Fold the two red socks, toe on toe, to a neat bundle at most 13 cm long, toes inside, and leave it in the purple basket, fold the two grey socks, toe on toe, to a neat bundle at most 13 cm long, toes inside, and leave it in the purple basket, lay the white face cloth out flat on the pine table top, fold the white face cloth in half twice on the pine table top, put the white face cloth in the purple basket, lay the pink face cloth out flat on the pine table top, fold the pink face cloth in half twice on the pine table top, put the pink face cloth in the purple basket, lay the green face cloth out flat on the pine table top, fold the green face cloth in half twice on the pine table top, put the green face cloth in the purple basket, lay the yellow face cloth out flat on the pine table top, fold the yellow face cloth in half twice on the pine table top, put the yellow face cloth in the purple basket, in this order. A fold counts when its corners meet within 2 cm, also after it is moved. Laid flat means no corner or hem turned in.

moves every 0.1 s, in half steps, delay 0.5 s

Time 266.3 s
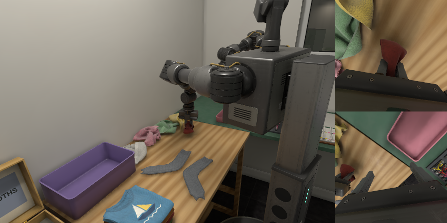C522 R584622582500600500596500528100e636531604 L526657555500600500596500471019e502556509

L460450447500524500500
L454448440500524500500
L452448436498524500500
L450448434498522500500
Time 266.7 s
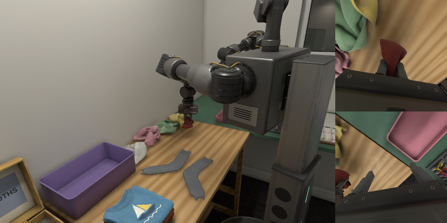C522 R584622582500600500596500528100e636531604 L525647552500600500595500468019e498548506

L450450432498522500500
L450452432500524500500
L452456434500524498497
L454458438500524498496
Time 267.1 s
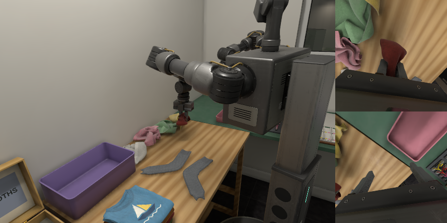C522 R584622582500600500596500528100e636531604 L517637542500600500588500453019e488539499

L458462444498522500509
L466468457498522500497
L473474465498522500500
L485486479
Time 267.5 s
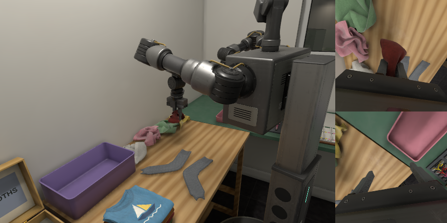C522 R584622582500600500596500528100e636531604 L507628529500600500579501439019e477529486

L494494492500506500500
hold
hold
hold
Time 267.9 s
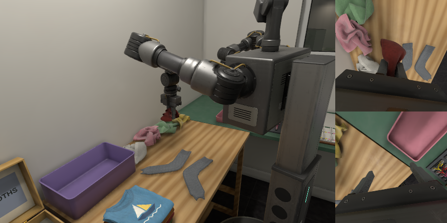C522 R584622582500600500596500528100e636531604 L499621518500600500569500428016e470523474

hold
hold
hold
B499500498
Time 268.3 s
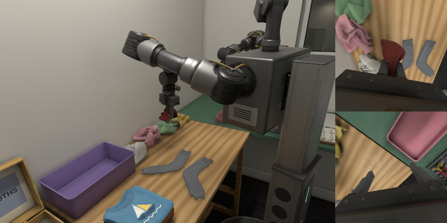C522 R584622582500600500596500528100e636531604 L498619517500600500566500425015e469521471

B498500495
B497500493
B496500491
B495500489
B494500487
B493500486
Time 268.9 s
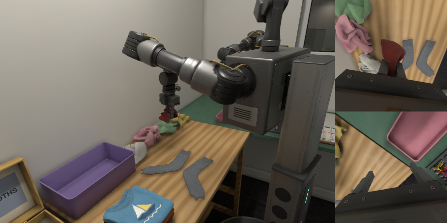C522 R584622582500600500596500528100e636531604 L498619517500600500566500425015e469521471

B492500485
B492500484
B492500483
B492500482
